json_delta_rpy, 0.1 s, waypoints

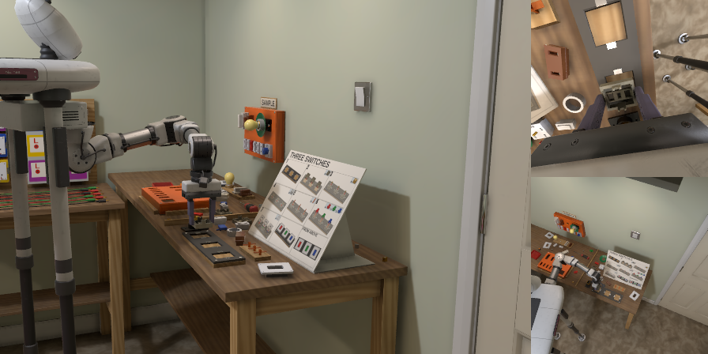R 458 -383 916, 0 1 -100, -94 33 0, 53. Base. Camera -575 -1770 1348, 67 72 -17, 73 -68 1

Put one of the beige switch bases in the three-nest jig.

{"arm": {"position": {"x": -1.4, "y": -3.2, "z": -6.8}, "rotation": {"roll": -0.3, "pitch": 0.1, "yaw": 0.0}, "grip": 0.40}, "base": {"forward": 0.3, "left": 0.2, "turn_left": 0.0}}
